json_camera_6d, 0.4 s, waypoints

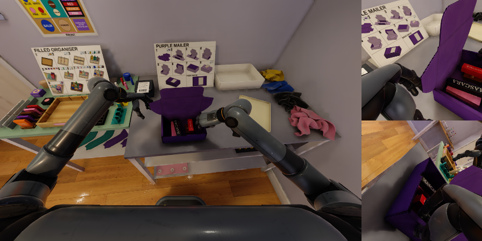R 121 34 639, 0 31 95, -100 -2 1, 3, tips 15 35 123, 24 54 124, 6 56 124, -14 58 121. L -171 -44 612, 33 75 57, -45 66 -60, 56, tips 17 -10 123, 27 -83 124, 6 -84 125, -16 -83 121. Base. Head 0 53. Camera 591, 0 -61 -80
{"right": {"position": [0.121, 0.034, 0.639], "rotation": [-0.019, 0.951, -0.310, -1.000, -0.017, 0.010], "gripper": 0.003, "thumb": [0.015, 0.035, 0.123], "index": [0.024, 0.054, 0.124], "middle": [0.006, 0.056, 0.124], "ring": [-0.014, 0.058, 0.121]}, "left": {"position": [-0.171, -0.044, 0.612], "rotation": [0.828, 0.059, -0.558, -0.451, 0.661, -0.599], "gripper": 0.056, "thumb": [0.017, -0.010, 0.123], "index": [0.027, -0.083, 0.124], "middle": [0.006, -0.084, 0.125], "ring": [-0.016, -0.083, 0.121]}, "base": [0.000, 0.000, 0.000], "head": [0.000, 0.919]}

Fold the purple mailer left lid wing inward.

{"right": {"position": [0.121, 0.034, 0.640], "rotation": [-0.026, 0.950, -0.311, -1.000, -0.023, 0.013], "gripper": 0.000, "thumb": [0.024, 0.074, 0.102], "index": [0.023, 0.036, 0.115], "middle": [0.006, 0.044, 0.118], "ring": [-0.013, 0.050, 0.117]}, "left": {"position": [-0.175, -0.067, 0.613], "rotation": [0.732, -0.137, -0.667, -0.427, 0.672, -0.606], "gripper": 0.045, "thumb": [0.017, -0.018, 0.123], "index": [0.027, -0.084, 0.125], "middle": [0.006, -0.075, 0.125], "ring": [-0.015, -0.074, 0.121]}, "base": [0.000, 0.000, 0.000], "head": [0.000, 0.919]}
